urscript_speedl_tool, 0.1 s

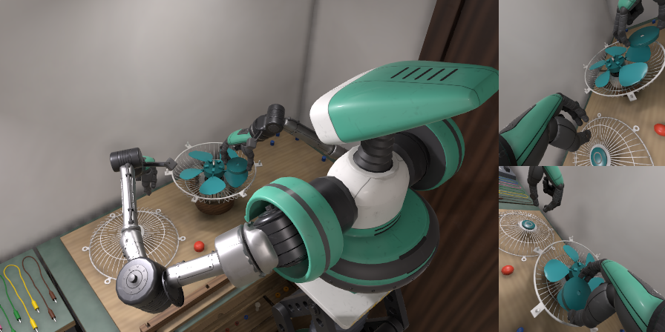R -1 924 1046, 0 100 -1, -88 1 48, 61, tips 15 9 125, 24 84 125, 6 84 125, -10 42 56, -22 42 50. L -251 924 930, 0 100 0, -1 0 -100, 13, tips 16 -33 124, 24 -61 126, 6 -61 125, -10 -41 66, -21 -40 59. Base. Camera 1159, 2 67 75, 100 -4 0

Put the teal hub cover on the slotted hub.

speedl(in_tool([-0.007, 0.205, 0.001, 0.00, 0.00, 0.09]), a=5) # right
rq_move(134) # right
set_thumb([0.000, 0.000, 0.000]) # right
set_index([0.000, 0.000, 0.000]) # right
set_middle([0.000, 0.000, 0.000]) # right
set_ring([0.000, 0.000, 0.000]) # right
set_little([0.000, 0.000, 0.000]) # right
speedl(in_tool([0.000, 0.000, 0.000, 0.00, 0.00, 0.00]), a=5) # left
rq_move(218) # left
set_thumb([0.000, 0.000, 0.000]) # left
set_index([0.000, 0.000, 0.000]) # left
set_middle([0.000, 0.000, 0.000]) # left
set_ring([0.000, 0.000, 0.000]) # left
set_little([0.000, 0.000, 0.000]) # left
set_base([0.000, 0.000, 0.00])
